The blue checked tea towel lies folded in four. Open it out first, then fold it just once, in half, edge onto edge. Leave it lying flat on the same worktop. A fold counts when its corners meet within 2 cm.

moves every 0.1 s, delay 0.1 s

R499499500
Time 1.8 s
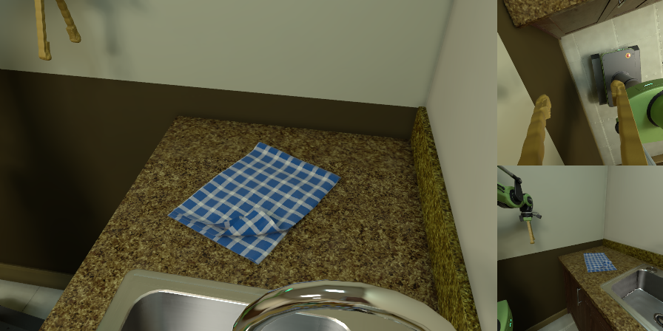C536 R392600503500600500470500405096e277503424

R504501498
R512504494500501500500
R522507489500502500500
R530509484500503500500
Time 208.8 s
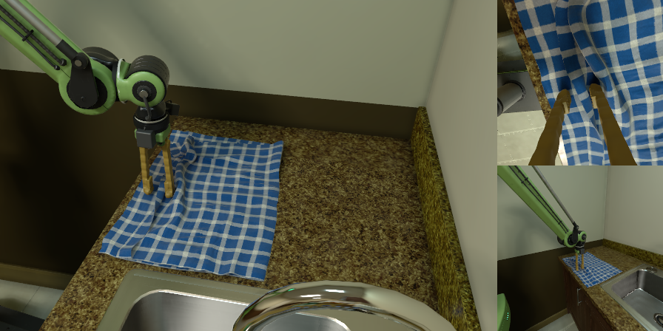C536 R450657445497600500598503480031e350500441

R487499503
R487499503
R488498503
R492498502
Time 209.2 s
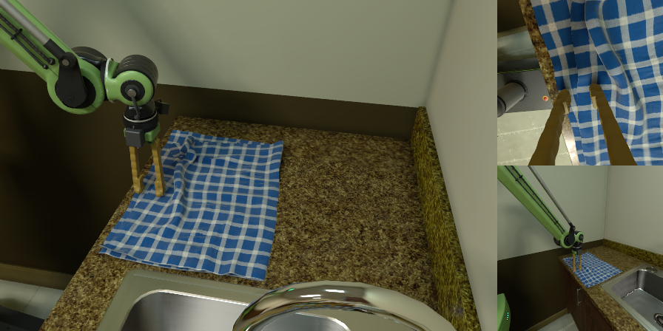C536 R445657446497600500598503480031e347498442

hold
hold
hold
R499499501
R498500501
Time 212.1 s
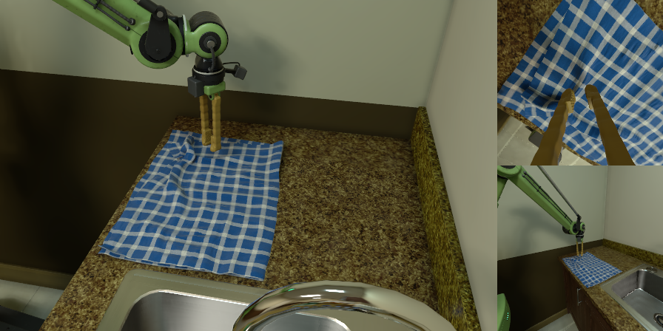C536 R480646476499600500561500420017e361506452

R532508522500513498500
R526511518500510499500
R522511515501508499497
R516510511501506499500
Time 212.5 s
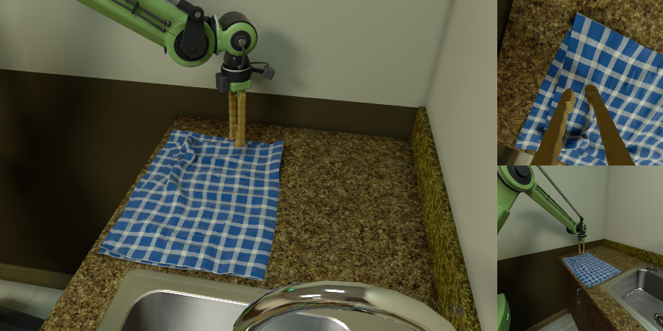C536 R494650485499600499544500410017e372515457

R511507508500504499500
R506503505
hold
R499498501
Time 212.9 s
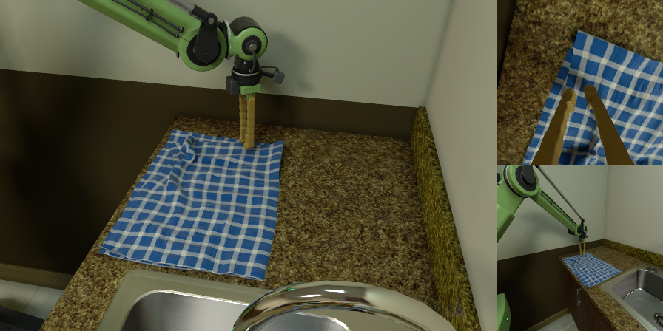C536 R499653488500600499540499408014e377520459

hold
hold
hold
R499503500
R498508500501500500500
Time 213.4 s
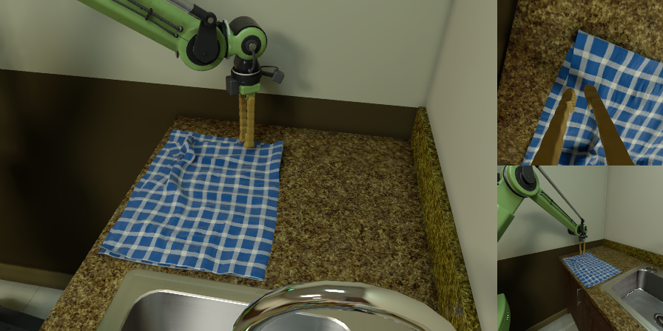C536 R499653488500600500540499408014e377519459

R499508500
R499506500
hold
hold
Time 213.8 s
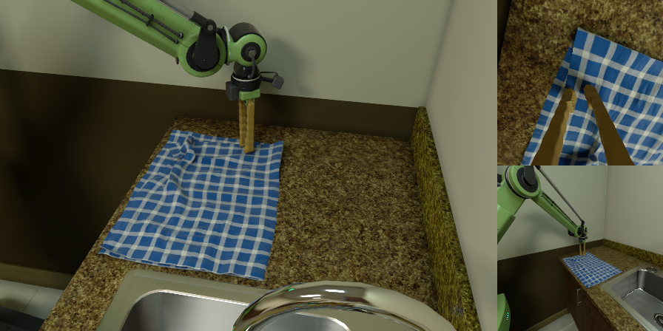C536 R499657487500600501540500408014e379521459

hold
R499500501
R500502501
R503501502
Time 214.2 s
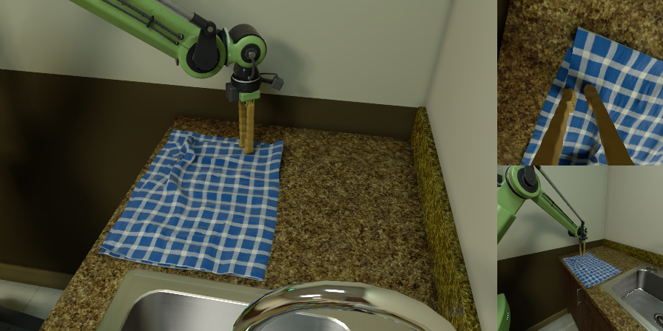C536 R499657488500600501540500408014e379521459

R507499504
R509499505
R509499505
R508499504
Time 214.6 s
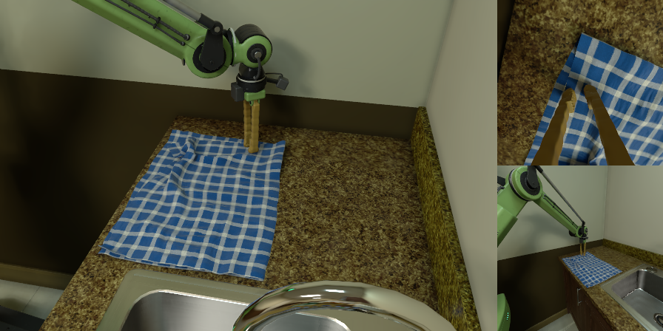C536 R502658489500600500540500408014e381523460

R507499504
R504499502
hold
hold
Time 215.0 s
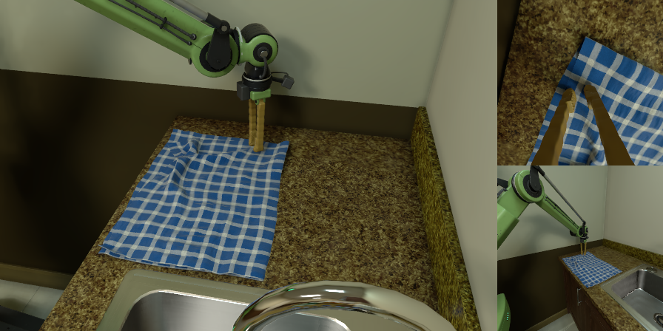C536 R505658490500600500540500408014e383525461

hold
R499490501
R497481501
R490477501
R481479501
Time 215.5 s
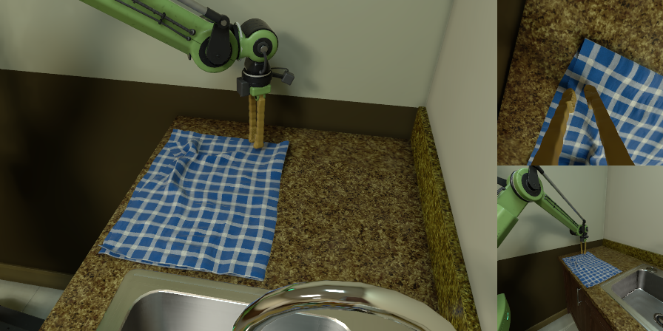C536 R504654490500600501540500408014e381523460

R466486500
R453493500
R446497500
R445497500
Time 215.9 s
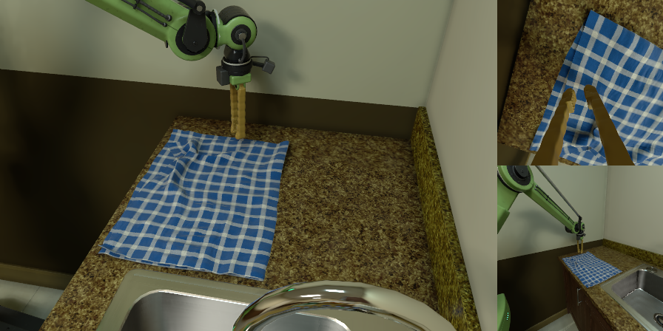C536 R491648490501600501540500408014e370514459

R447497501
R451498501
R457498500
R462499500
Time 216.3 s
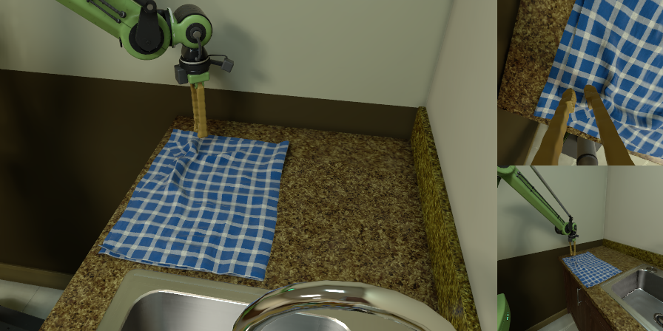C536 R468648490501600501540500408014e355504457

R471503501
R481507501
R491511500
R496513500
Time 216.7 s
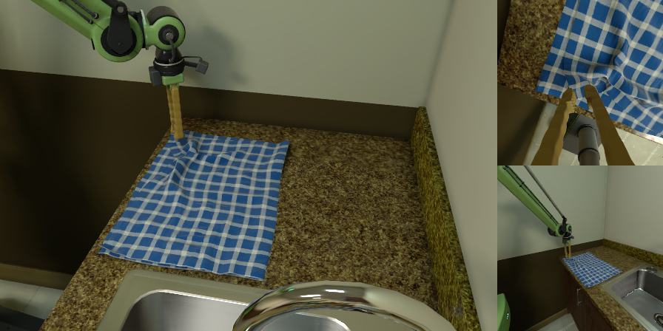C536 R455649490501600501540500408014e348500456

R499508501
hold
hold
R499503499
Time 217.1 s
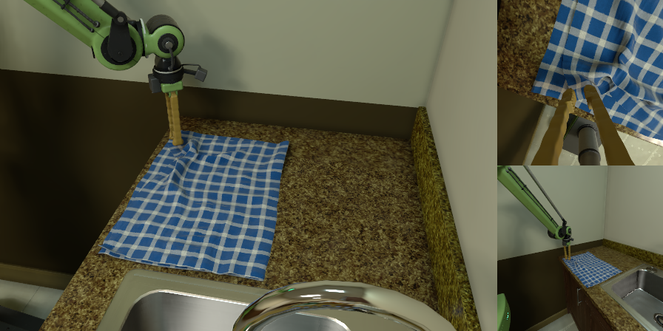C536 R455653490500600501540500408014e351502457

R498508498499500501500
R498508499
R499506500
hold
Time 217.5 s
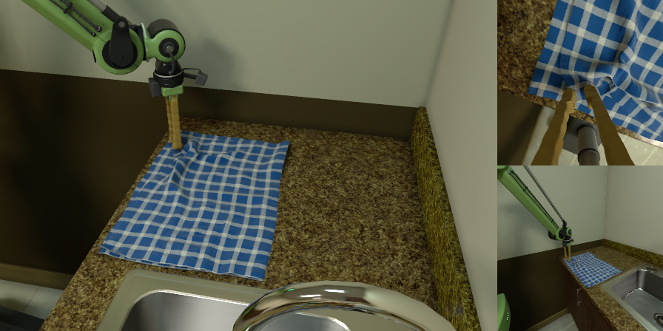C536 R454656490499600500540500408014e352503458

hold
hold
R499501501
R499502502500501500500
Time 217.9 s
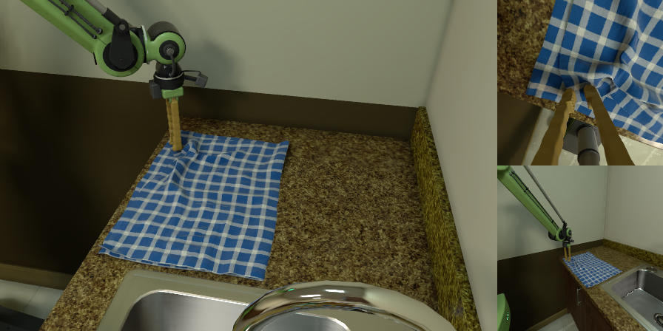C536 R454657490499600500540500408014e353503458

R498501506500506500500
R497500511500512500500
R497499514500515499500
R497499515500516499500
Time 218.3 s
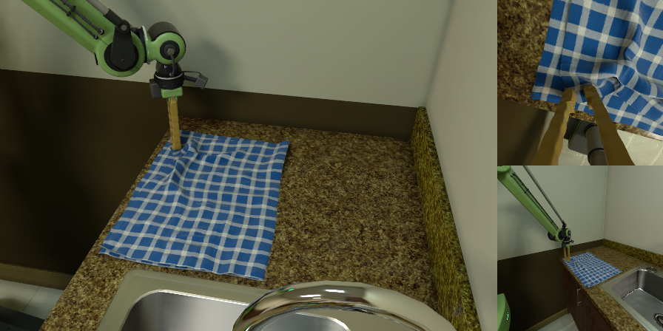C536 R454658493499600500528500404014e354504459

R497499516500516500500
R497499516500516500500
R497499515500516500500
R496499515500515500500
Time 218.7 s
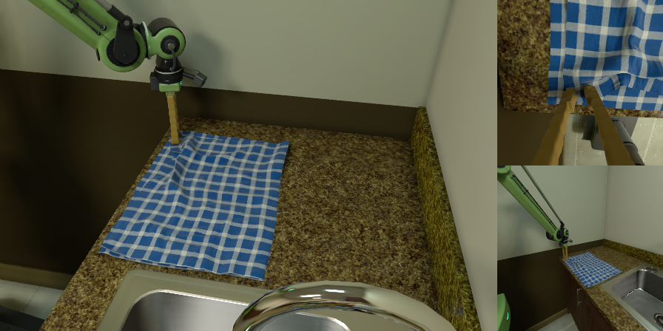C536 R453658499500600499504499400014e354504462

R497500514500514500500
R498500512501513500500
R498499508501508500500
hold
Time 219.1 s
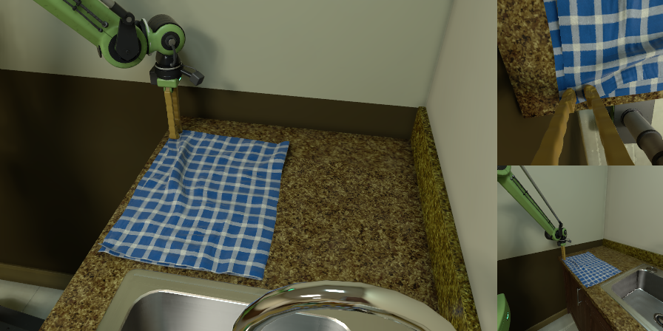C536 R452658505500600500484500401014e354505464

hold
hold
R501500503
R502499506
R502499508
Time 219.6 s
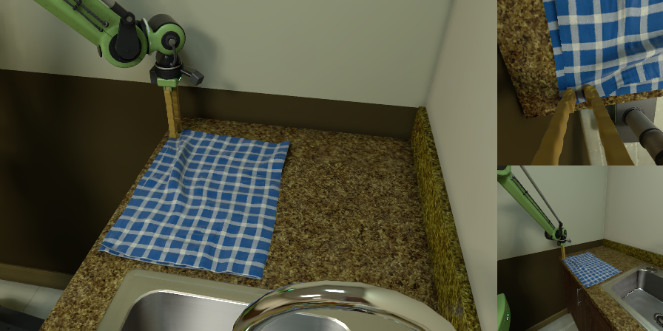C536 R452658505500600500483500401014e354505464

R501499507
R500499505
hold
hold
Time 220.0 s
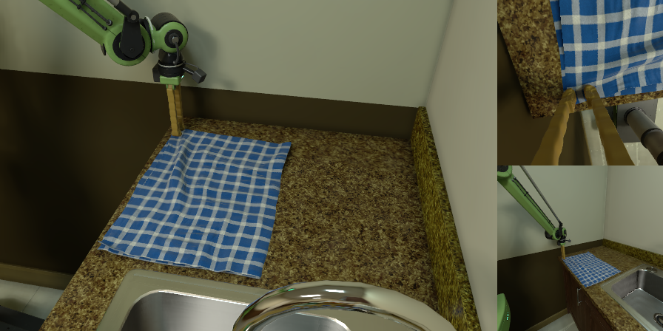C536 R453658508500600500483500401014e355505466

hold
R499489500
R499480497
R497481485
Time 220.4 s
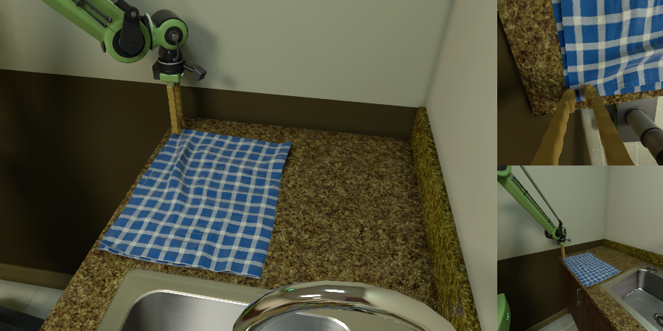C536 R453655508500600500483500401014e354505465

R496487471
R494492457
R492495449
R493497450
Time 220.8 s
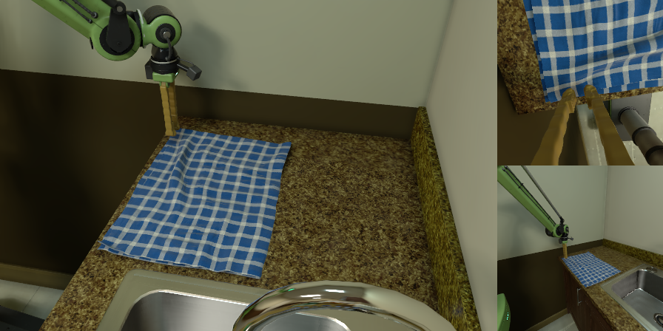C536 R452650493500600500483500401014e348501459

R494498455
R495500463
R495501471
R497506483
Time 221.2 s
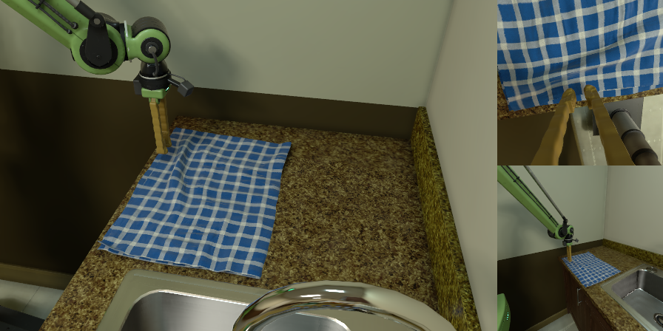C536 R449650475500600501483501401014e344498451

R499510493
R499508499
hold
hold
